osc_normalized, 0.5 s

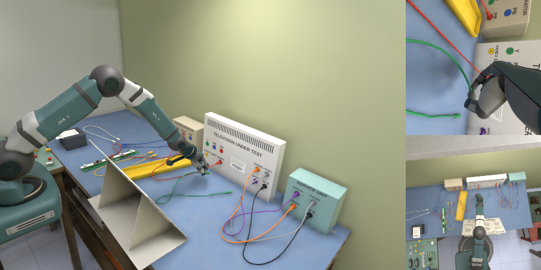R 715 -123 67, 26 -56 -78, 81 57 -14, 0, tips 18 34 107, 19 55 109, 6 44 64. Base. Camera 13 -795 720, 63 64 -43, 73 -68 5

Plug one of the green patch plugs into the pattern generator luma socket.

[-0.185, 0.632, 0.180, -0.195, 0.144, 0.469, 1.00, 0.000, 0.037, -0.024, 0.004, -0.038, -0.030, 0.000, 0.000, 0.000, 0.000, 0.000, 0.000]
